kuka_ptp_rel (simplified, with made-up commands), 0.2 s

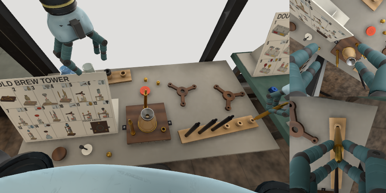R joints 74 91 -79 106 -91 85 -5, 395 -463 174, 0 0 -100, -94 -34 0, 10, tips 19 -12 130, 19 14 131, -19 5 128, -19 -6 128. L joints 126 56 -100 117 -63 99 21, 384 200 359, 0 0 -100, 77 -64 0, 65, tips 18 41 131, 19 -40 131, -19 -40 131, -19 40 131. Torso joints 674. Base. Camera 121 6 619, 52 6 -85, 11 -99 0

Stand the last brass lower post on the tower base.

R: PTP_REL {A1 1.12, A2 -0.08, A3 1.62, A4 1.97, A5 0.65, A6 2.66, A7 2.01}
R: GRIP(0.0)
L: GRIP(65.0)
